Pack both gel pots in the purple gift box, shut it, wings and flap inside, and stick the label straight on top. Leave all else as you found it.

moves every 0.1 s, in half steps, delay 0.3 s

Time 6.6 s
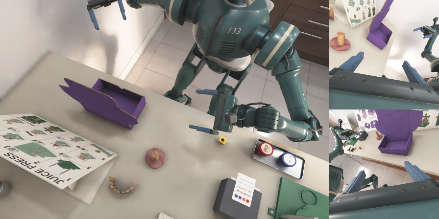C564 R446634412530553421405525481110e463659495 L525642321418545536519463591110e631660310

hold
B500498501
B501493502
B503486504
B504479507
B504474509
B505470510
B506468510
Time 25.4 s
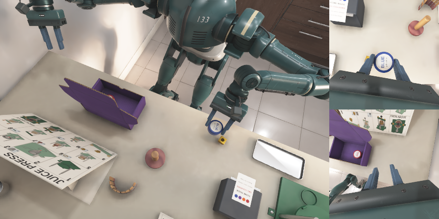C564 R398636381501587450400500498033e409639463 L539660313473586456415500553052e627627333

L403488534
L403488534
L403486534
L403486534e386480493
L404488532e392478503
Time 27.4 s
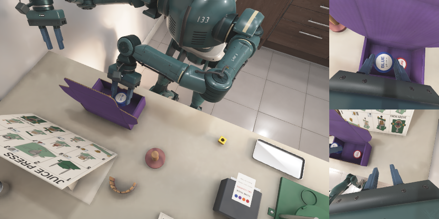C564 R398636381501586450400500498033e409639463 L458660339476585454411500547052e539619331

L498574500
L500562500
L500548500
L500536500
L500520500
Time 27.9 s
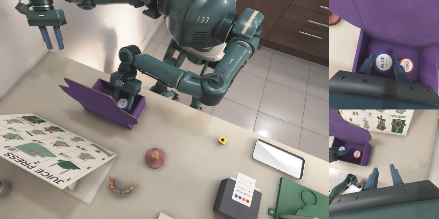C564 R398636381501587450400500498033e409639463 L458675339477586454411501546052e538627331

L500506500500500500516
hold
hold
hold
hold
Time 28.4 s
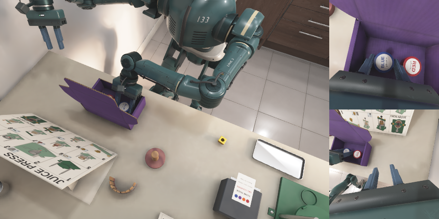C564 R398636381501586450400500498033e409639463 L458680339477586454411501546063e538629331

hold
R508498475505482503500e498486475 L503448503500502500500
R518496451511462507500e496466448 L509396504500506500493
R523494440515452508500e499454436 L522386495499518496500
R523496438515448508500e505446429 L535402484498532491484e519468490
R524496434514448510500e510444426 L543422473497546489500e567462471
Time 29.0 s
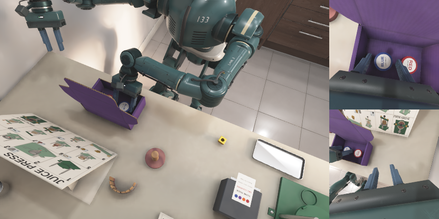C564 R400636376506589454401498484033e409635457 L459668339476586454412500548067e539623330

R522498433514448510500e518444418 L552438465497556487489
R522496433514446510500e528444418 L554440462497558485500
R521498431512446511500e537446414 L552444463497558485491
R519498429512446511500 L544448463500558484500
R520500433512448511500 L531458464502558482500
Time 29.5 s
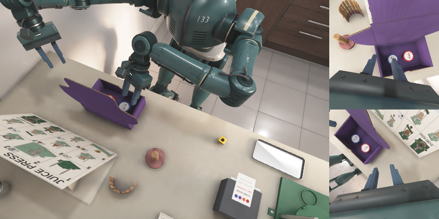C564 R406635358517595474422497437033e413620436 L471647332468588465441510580042e557613323

R516502440510456509500 L513470464504558482500
R511502455506466508500 L496478464507556481500
R506502477503480505500 L486486464509556480500
R499502494 L480490464509558480500
L478492464509556480500
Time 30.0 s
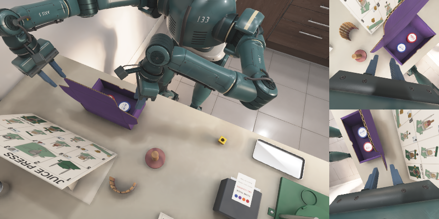C564 R412634341516598493459500409033e431609409 L478636321470595490500511599033e564612322

L481490467509552481500
L489494479505532489500
hold
L501500496498502500500
L500500498
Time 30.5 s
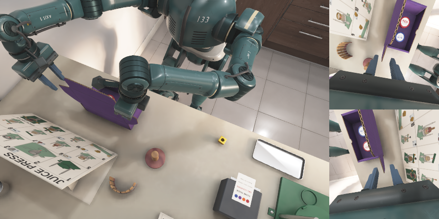C564 R411634341516598493460500409033e433608408 L473634313484598508541499591033e549609328

hold
R500502502500500500497 L500502500500500500497
R498512510 L501516502
R498524516500498500492 L499532506500500500492
R501536513 L494544507
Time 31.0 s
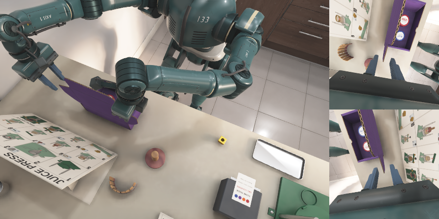C564 R411635341516598493459500409031e432608408 L473634313484598507542500591030e548609328

R505544503500500500487 L493546504500500500487
R507540498 L495540503
R505528497 L496528501
R502514499 L498514501
L500504500
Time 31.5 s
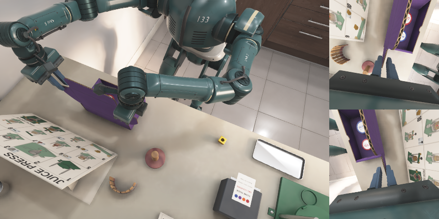C564 R412644343516599493460500408009e425616414 L472644315484598507542500591008e550614326

hold
L500500500
R500500500500500500503 L500500500500500500503
R500500500500500500503 L500500500500500500503
R500500500500500500495 L500500500500500500503
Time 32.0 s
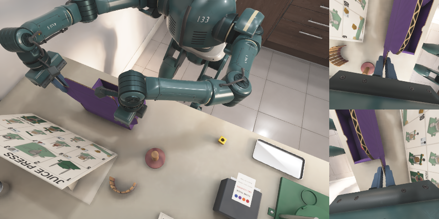C564 R412646343516598493460500408009e424617415 L472646315484598507542500591008e550616325

L500500500500500500496
hold
hold
hold
R500500500500500500495 L500500500500500500495
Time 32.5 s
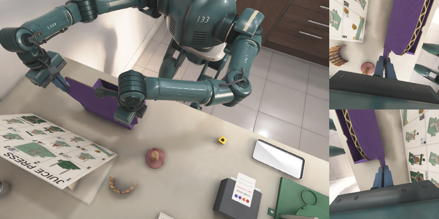C564 R412646342516598493460500408004e424617415 L472646315484598507542500591004e550616325

hold
hold
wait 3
R503500505500514500500 L501500504500484500500
R506500508500530500500 L502500509500468502500
R506500510500536500500 L503500511500464502500
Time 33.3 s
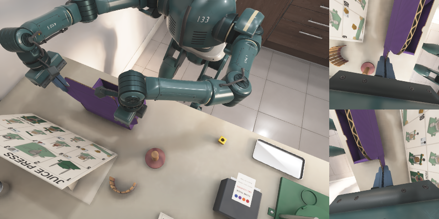C564 R412646343516598493460500408002e424617415 L472646315484598507542500591002e550616325

R506500508500536500500 L502500511500464502500
R506500508500538500500 L501500513500464502500
R508500508500538500500 L501500513500464502500
R508500508500536500500 L499500512500464502500
R508500508500536500500 L499500512500464502500
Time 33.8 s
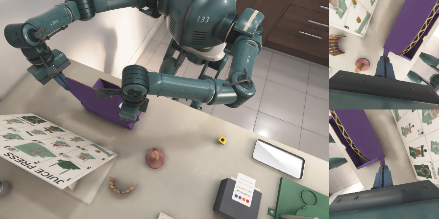C564 R414646345512598487433499426002e420619421 L473646317482598501510501599002e553615324

R510500509498538500500 L499500512500464502500
R511500507498538500500 L499502512500462502500
R509500506499536498500 L497502512499462504500
R509500506498536500500 L497502512497464503500
R511502507496538499500 L497502512497464503500
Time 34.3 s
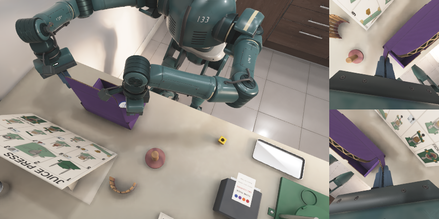C564 R416646347507598482413497451002e416621427 L473647320482598494479502598002e554614324

R511502507496538499500 L497502512497464503500
R511502507497536497500 L497502512497464505500
R511502505496536499500 L497502512497464505500
R511502507494536499500 L497504512496464507500
R511504507492536498500 L497504512494464507500
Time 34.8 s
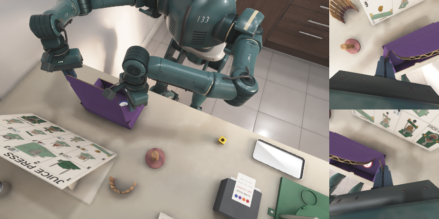C564 R419646348500597476401496483003e414622431 L472647324483597485447504585002e553613325

R511504507492538498500 L497504512494464509500
R511504507492536498500 L497506512494464509500
R510504509488534497500 L497506512491466512500
R510508511486534499500 L499508514488468514500
R509510513481530502500 L500512516484472515500
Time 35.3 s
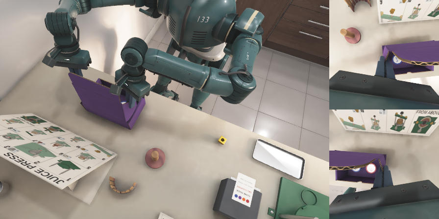C564 R423647350491595470402496517003e413623435 L471648327484595474422503562002e551611326

R507514514477522503500 L504516517479478518500
R506516518474516506500 L508520518475486519500
R505520522471510509500 L510522517471492518500
R503522521471504511500 L510524517470496515500
R499524520470502513500 L513526515470498515500
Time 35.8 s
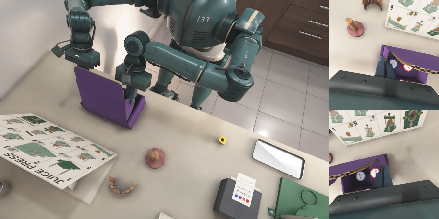C564 R426650353480587454409501541003e410628445 L471650332480587455409500541003e550610327

R500526518470500515500 L513528513468502515500
R498526518472498516500 L514530512468504513500
R496528516473496516500 L512530511469504511500
R494526515475496517500 L512530509471504509500e478496513
R495516511486498509500 L509520504483502504500e487490509
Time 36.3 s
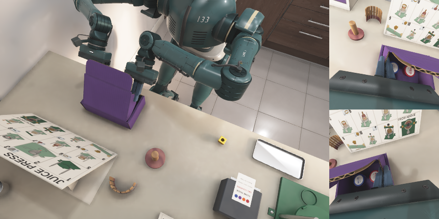C564 R429656358470565430409501540003e409636462 L473656337468565431409499541003e547610328

L508512500
hold
hold
R500500500500500500500
hold
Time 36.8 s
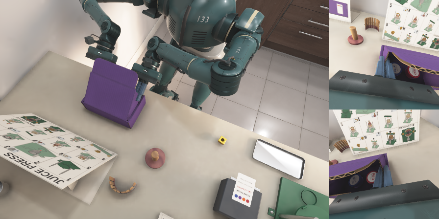C564 R430660360467550420407498538003e410639469 L474660339463550421410502543003e543609331

hold
hold
R500500500500500500500
hold
hold
L503506497502500499500
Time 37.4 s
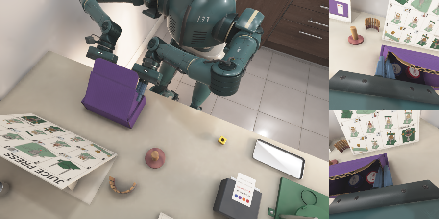C564 R430660360466549420407498538003e410639468 L474660339463549421410502543002e543609331

R500500500500500500500
hold
hold
hold
hold
R499500498500500500513
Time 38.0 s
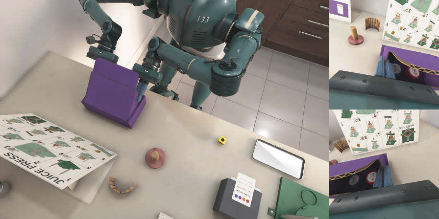C564 R430660360465549420408497538003e410639468 L474660339463549421410502543002e544609330

hold
R500500500 L502506499
hold
R503494513500498498500
R507478539501498496500
R497466555503500497500
R469466550507500496500
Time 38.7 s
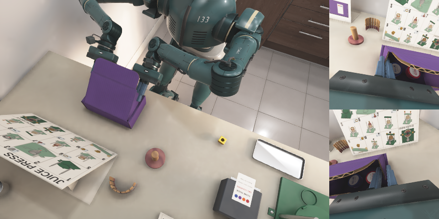C564 R430659361466549420408497538016e410639469 L474660338463549421410501543002e544609330

R443460534514502495500
R427450513518508494500
R422440490520512494500
R425432468524516493500
R437436456524518493500e488468406 Le510502494
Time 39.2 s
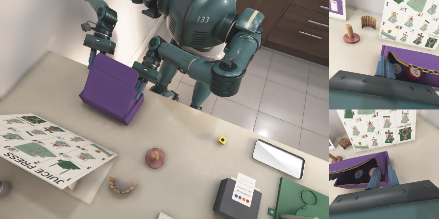C564 R428652369473558423406500533024e411633478 L471659341458550424412497547003e543610331

R451450449522518495500
R469470447519520496523
R490492440519520496500
R510508434517516496540
R540528427518510494523
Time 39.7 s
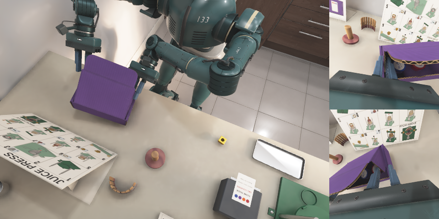C564 R425642355481579442405501532024e409627452 L471658339461549422410497543011e543609331

R552550428522506495530
R552570428523504497500
R550586436522502503515
R546598445520502511500 L482492516500516500500
R530578452511504515505
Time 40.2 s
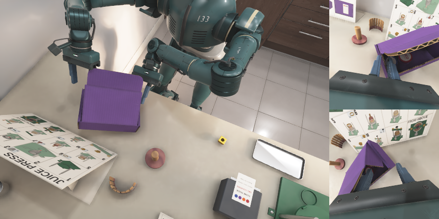C564 R431643340486587453408506538075e415625430 L476661336468550419407502538023e544610330

R530574462
R519560474
R506530485
L500500500
hold
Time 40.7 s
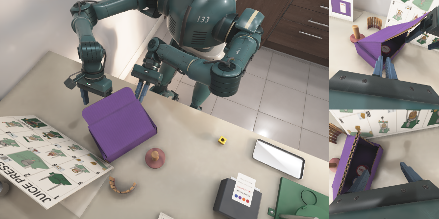C564 R439662328486591460408503539089e421631418 L475660338464550421409501542000e544610330

hold
R496494493496486499481 L506492520507506496500
R491488487494472499461 L513484542514510493500
R489488487492468498500 L515482549518512492500
R489488485492468498460 L515482549519514490500
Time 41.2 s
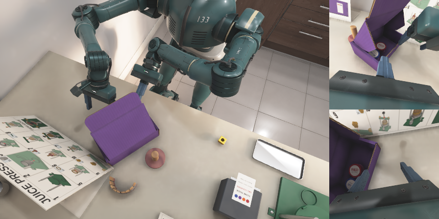C564 R440664327484590461408500538088e421631418 L475660339463551422410502544000e545609330

R492488484492466498467 L515482549519514490500
R492490484492466498500 L514482545516512492500
R492492484492468500500 L508488529
R494494484492468500500 L502498509502502499500
R496496483492468500500 L500502500
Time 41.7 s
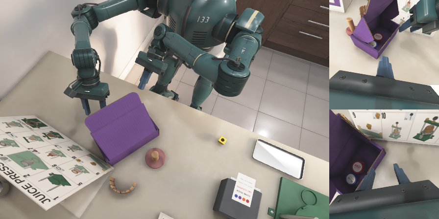C564 R437661323500588452400504507044e419632420 L478655352459566437417500555000e548607329

R496500481492468500500
R497502477492466500500
R496506472492466500500
R495512468492468500500
R494516464492468500500
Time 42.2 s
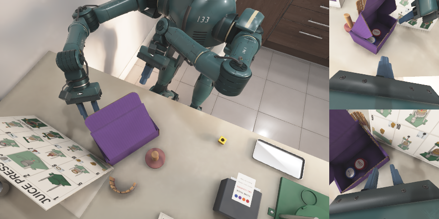C564 R435660318516584448403504476033e421634418 L479654355458568440418500557000e547607329

R493518459491468502500
R495516462491470502500
R497510477494482501500
hold
hold
